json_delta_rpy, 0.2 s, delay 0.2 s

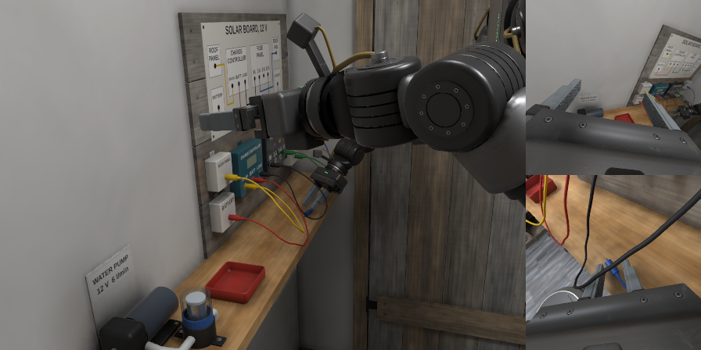R 570 -272 31, 46 59 -66, 79 -61 0, 32. L 448 430 447, 90 -41 -15, -41 -91 -1, 110. Base. Camera 210 959 553, 36 -88 -31, -93 -36 -6

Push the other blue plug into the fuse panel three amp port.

{"right": {"position": {"x": 0.7, "y": 2.1, "z": -5.0}}}
